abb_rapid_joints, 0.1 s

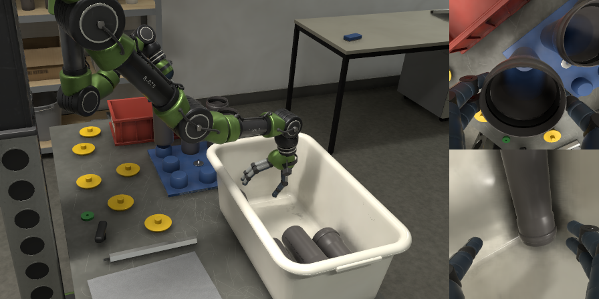R joints -11 33 48 -1 -73 -159, 581 -95 124, -52 11 -85, -84 12 53, 107, tips 0 -63 145, 12 61 147, -12 62 147. L joints 39 -7 123 41 -103 114, 382 370 250, 0 -1 -100, 74 -67 0, 75, tips 0 46 145, 12 -46 147, -12 -45 146. Torso joints 715. Base. Camera -37 -1298 1038, 32 80 -50, 93 -35 4
T_ROB_R: MoveAbsJ [-11.1,32.7,48.2,-1.3,-73.0,-159.1], vmax, fine, tool0;
T_ROB_R: g_MoveTo 107.2;
T_ROB_R: Set_thumb [0.0,-62.8,145.4];
T_ROB_R: Set_index [11.5,61.5,146.9];
T_ROB_R: Set_middle [-11.5,61.5,146.9];
T_ROB_L: MoveAbsJ [38.7,-7.2,122.7,41.1,-103.5,113.6], vmax, fine, tool0;
T_ROB_L: g_MoveTo 74.8;
T_ROB_L: Set_thumb [0.0,46.0,145.2];
T_ROB_L: Set_index [11.5,-46.4,146.6];
T_ROB_L: Set_middle [-11.5,-45.4,146.5];
Set_torso [715.5];
Set_base [0.0,0.0,0.0];

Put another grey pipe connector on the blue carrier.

T_ROB_R: MoveAbsJ [-10.5,34.8,42.0,0.7,-73.4,-164.6], vmax, fine, tool0;
T_ROB_R: g_MoveTo 107.7;
T_ROB_R: Set_thumb [0.0,-63.2,145.5];
T_ROB_R: Set_index [11.5,61.9,146.9];
T_ROB_R: Set_middle [-11.5,61.9,146.8];
T_ROB_L: MoveAbsJ [38.6,-7.2,122.8,41.0,-103.5,113.7], vmax, fine, tool0;
T_ROB_L: g_MoveTo 59.8;
T_ROB_L: Set_thumb [0.0,17.3,140.3];
T_ROB_L: Set_index [11.5,-21.4,143.7];
T_ROB_L: Set_middle [-11.5,-20.5,143.5];
Set_base [-0.1,0.1,0.0];
